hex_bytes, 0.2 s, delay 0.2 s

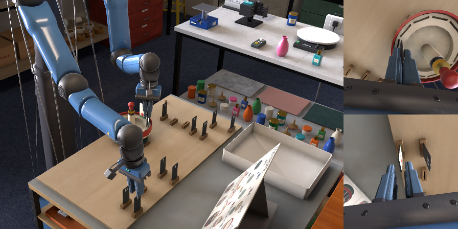R -61 945 1006, 9 99 5, -80 4 60, 18. L -47 919 1426, -1 100 -9, -99 0 12, 6. Base. Camera 1066, 3 54 84, 100 -6 0

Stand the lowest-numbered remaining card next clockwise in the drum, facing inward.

800800800800800800CE17FD7D4811800800800FF1800800800
